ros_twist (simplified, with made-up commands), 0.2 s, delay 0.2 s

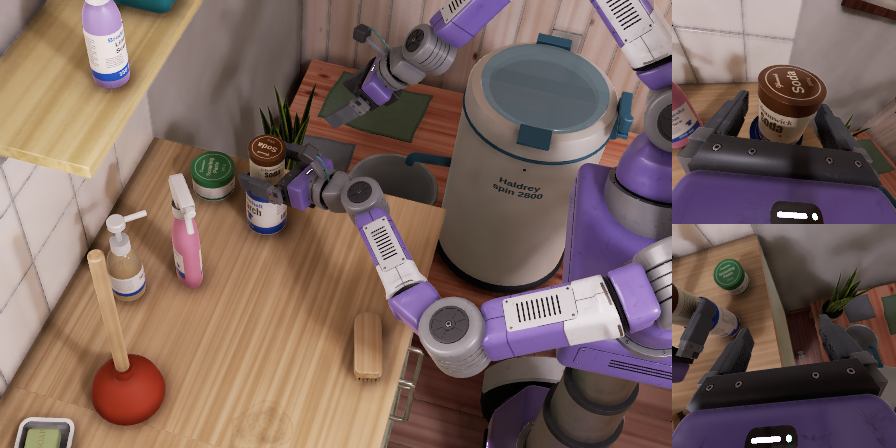R 589 -237 176, 64 -7 -77, -11 -99 0, 92. L 694 -69 147, 88 -40 -24, -41 -91 0, 94. Camera 384 1017 1358, 10 -63 -77, -97 -22 5

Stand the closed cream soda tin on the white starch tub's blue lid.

right_twist: {linear: {x: 0.000, y: 0.000, z: 0.000}, angular: {x: 0.00, y: 0.00, z: 0.00}}
right_gripper: {position: 0.092}
left_twist: {linear: {x: -0.075, y: 0.036, z: 0.026}, angular: {x: 0.00, y: 0.00, z: 0.00}}
left_gripper: {position: 0.094}
